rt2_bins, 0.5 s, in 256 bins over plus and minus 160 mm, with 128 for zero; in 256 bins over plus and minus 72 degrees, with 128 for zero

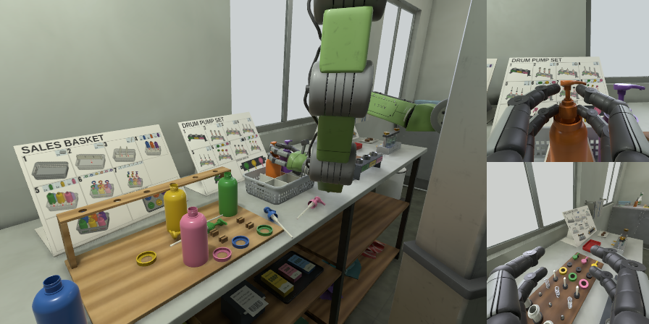R 653 -169 1143, 90 -36 -24, -37 -93 0, 68, tips 18 -42 147, 18 42 147, -18 42 146, -18 -42 147. L 569 140 997, 85 49 18, 51 -86 -5, 22, tips 18 19 147, 18 -19 147, -18 -19 146, -18 20 146. Base. Camera -375 493 1276, 92 -22 -31, -23 -97 0

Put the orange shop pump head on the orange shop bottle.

0 128 128 128 128 128 128 116 128 128 128 128 128 128 128 128 128 128 128 128 128 128 128 128 128 128 164 128 140 128 128 118 128 128 114 130 128 141 130 128 128 128
